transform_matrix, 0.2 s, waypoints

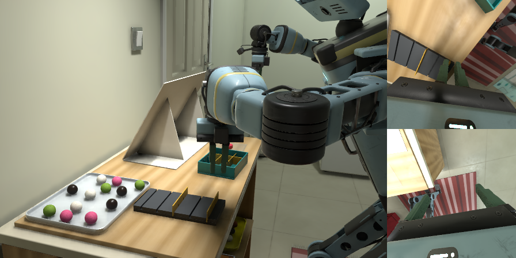R 401 -459 215, -1 0 -100, 0 -100 0, 110. L 416 269 100, 0 -1 -100, -95 -30 0, 16. Base. Camera 261 1066 423, 26 -93 -27, -96 -27 2
right matrix: 1.000 0.000 -0.006 0.401 0.000 -1.000 -0.005 -0.459 -0.006 0.005 -1.000 0.215; gripper: 0.110
left matrix: 0.298 -0.954 0.001 0.416 -0.954 -0.298 -0.007 0.269 0.007 0.001 -1.000 0.100; gripper: 0.016
base: 0.000 0.000 0.000

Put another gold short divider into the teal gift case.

right matrix: 1.000 0.000 -0.006 0.402 0.000 -1.000 -0.006 -0.459 -0.006 0.006 -1.000 0.215
left matrix: 0.085 -0.996 -0.006 0.412 -0.996 -0.085 0.000 0.318 0.000 0.006 -1.000 0.095
